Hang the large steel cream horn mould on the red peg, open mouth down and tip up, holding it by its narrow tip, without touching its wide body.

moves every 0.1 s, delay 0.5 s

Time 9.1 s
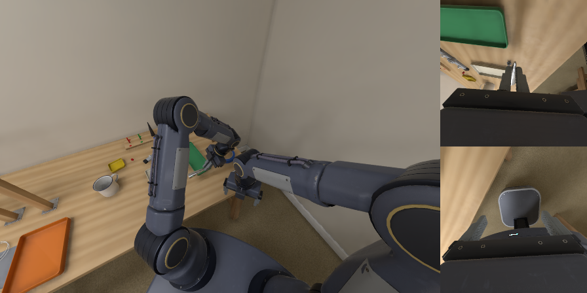C548 R521644314500600500593500462110e555537263 L478661363447584488549519415008e470557331

L455489526513490494500
L455489525514490494500
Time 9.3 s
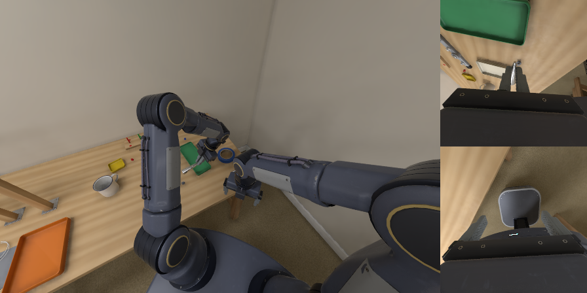C548 R521644314500600500593500462110e555537263 L469658370452587493555524420008e463554329

L453489525515490494500
L452490524514490493500
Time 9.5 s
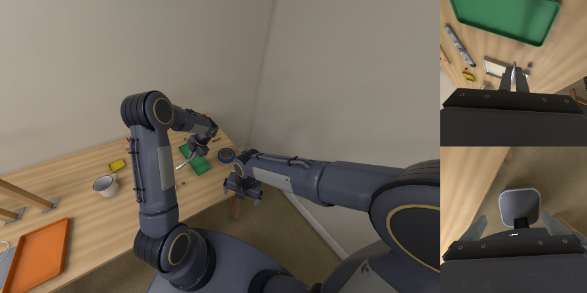C548 R521644314500600500593500462110e555537263 L459656376456590498563529428008e456552326

L452490524514490493500
L452490524514490494500
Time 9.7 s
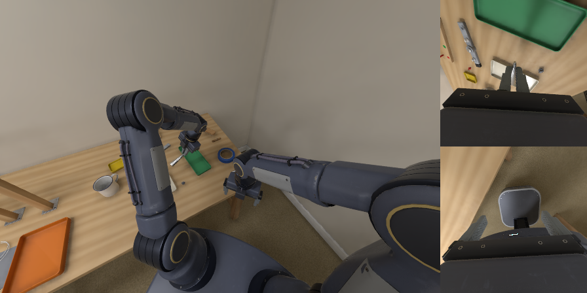C548 R521644314500600500593500462110e555537263 L449654383460592504569533435008e451550323

L453490523514491494500
L451490522515490493500
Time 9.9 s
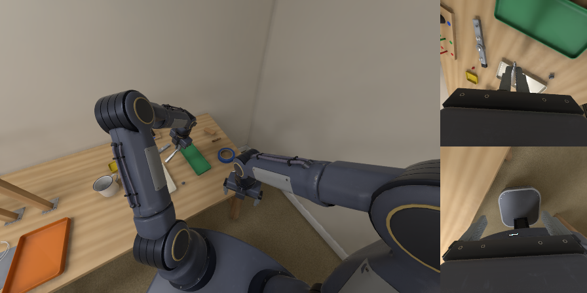C548 R521644314500600500593500462110e555537263 L439652388464593510575535444008e447550321

L451491521515490493500
L450491521515490493500
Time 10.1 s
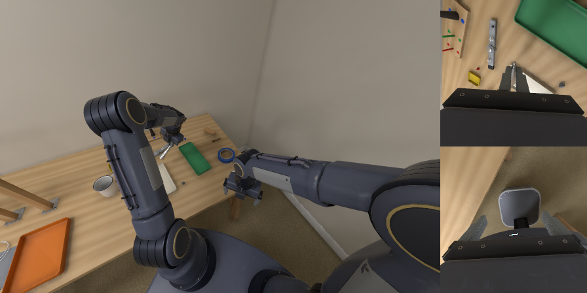C548 R521644314500600500593500462110e555537263 L429650394468593517581536454008e442550320

L452492520514490493500
L451493519515489493500
